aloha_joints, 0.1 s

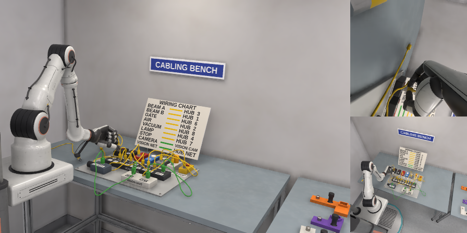R joints -19 38 130 54 -74 -60, 660 25 55, 58 -72 -39, 78 62 3, 0, tips 21 52 153, 26 82 156, 9 64 89, -14 60 80, -31 59 72. Torso joints 573. Base. Camera -796 -1127 671, 85 48 -22, 50 -87 6
[-0.325, 0.661, 2.273, 0.941, -1.294, -1.055, 0.00, 0.021, 0.052, 0.153, 0.026, 0.082, 0.156, 0.009, 0.064, 0.089, -0.014, 0.060, 0.080, -0.031, 0.059, 0.072, 0.573, 0.000, 0.000, 0.000]

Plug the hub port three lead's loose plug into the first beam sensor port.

[-0.324, 0.679, 2.274, 0.946, -1.307, -1.046, 0.00, 0.028, 0.072, 0.142, 0.030, 0.061, 0.143, 0.009, 0.064, 0.089, -0.014, 0.060, 0.079, -0.031, 0.059, 0.073, 0.572, 0.000, 0.000, 0.000]
